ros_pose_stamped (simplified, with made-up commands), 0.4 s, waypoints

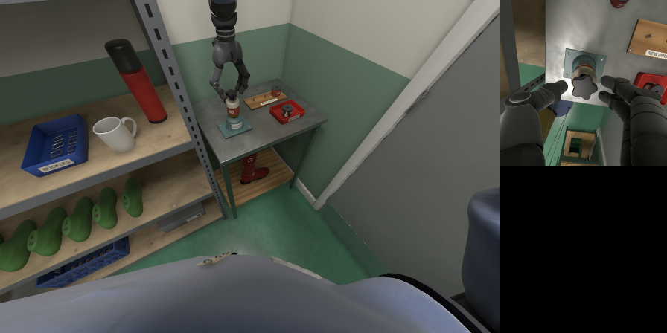R 756 170 1018, 0 0 -100, 68 -73 0, 56, tips 0 -40 176, 15 39 178, -15 39 178. Base. Camera 129 8 1395, 57 8 -82, 13 -99 0
pose: {position: {x: 0.7563, y: 0.1698, z: 1.0179}, orientation: {x: -0.931, y: -0.366, z: 0.000, w: 0.001}}
gripper: {position: 0.0564}
thumb: {thumb_x: 0.0000, thumb_y: -0.0399, thumb_z: 0.1764}
index: {index_x: 0.0152, index_y: 0.0390, index_z: 0.1777}
middle: {middle_x: -0.0152, middle_y: 0.0391, middle_z: 0.1778}
base: {forward: 0.0000, left: 0.0000, turn_left: 0.000}

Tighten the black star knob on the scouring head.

pose: {position: {x: 0.7560, y: 0.1700, z: 1.0181}, orientation: {x: -0.932, y: -0.363, z: 0.000, w: 0.001}}
gripper: {position: 0.0472}
thumb: {thumb_x: 0.0000, thumb_y: -0.0349, thumb_z: 0.1764}
index: {index_x: 0.0152, index_y: 0.0350, index_z: 0.1777}
middle: {middle_x: -0.0152, middle_y: 0.0341, middle_z: 0.1778}
